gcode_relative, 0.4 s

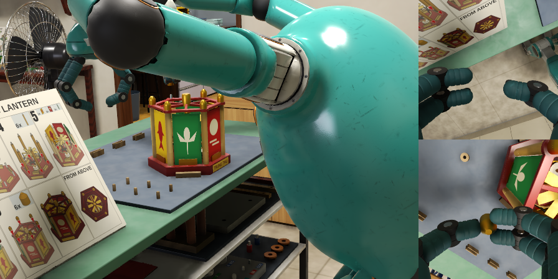R 521 -165 199, -5 4 -100, -73 69 6, 8, tips 0 -15 130, 12 10 131, -12 9 131. L 326 357 250, 0 1 -100, -48 -88 -1, 29, tips 0 24 130, 12 -23 131, -12 -23 131. Base. Camera -325 1108 445, 48 -84 -26, -87 -49 -4

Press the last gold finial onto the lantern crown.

T1 G91 G1 X-24.1 Y44.0 Z3.1 A0.0 B0.0 C0.0 S0.0
